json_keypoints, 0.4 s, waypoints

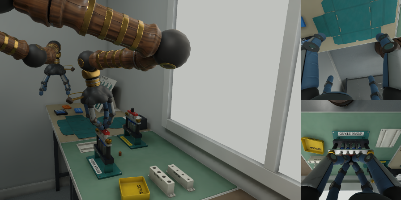R 541 -178 196, 18 -11 -98, 97 20 15, 15, tips 0 -16 178, 17 1 178, -1 19 178, -17 0 178. L 823 447 239, 0 0 -100, 0 -100 0, 195, tips 0 110 179, 110 0 179, 0 -110 179, -110 0 179. Camera -233 -817 520, 87 46 -20, 47 -88 4
{"right": {"points": [519.8, -164.2, 313.7, 524.6, -181.4, 193.8, 558.1, -174.3, 199.1], "thumb": [0.0, -15.8, 177.6], "index": [17.2, 1.3, 178.3], "middle": [-0.6, 18.6, 178.3], "ring": [-16.8, -0.1, 178.1]}, "left": {"points": [823.3, 446.6, 359.5, 823.1, 339.1, 239.3, 823.1, 554.5, 239.6], "thumb": [0.0, 109.7, 178.9], "index": [109.8, 0.0, 178.8], "middle": [0.0, -109.8, 178.8], "ring": [-109.8, 0.0, 178.8]}}

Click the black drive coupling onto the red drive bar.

{"right": {"points": [520.3, -164.0, 312.5, 523.3, -181.5, 192.3, 560.1, -173.8, 198.1], "thumb": [0.0, -18.5, 177.5], "index": [19.0, 1.3, 177.3], "middle": [-0.5, 19.1, 177.3], "ring": [-18.4, -0.1, 177.1]}, "left": {"points": [823.3, 446.6, 359.7, 823.2, 339.0, 239.6, 823.2, 554.4, 239.8]}}
